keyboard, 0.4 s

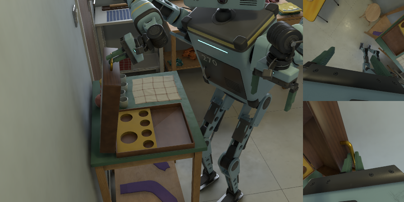R -197 590 1068, -92 37 -11, -37 -93 -4, 10. L 341 593 773, 0 100 0, -63 0 78, 110. Base. Camera 998, -3 60 80, 100 6 0

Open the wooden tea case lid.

R> a68 s9 k1 j7 x10
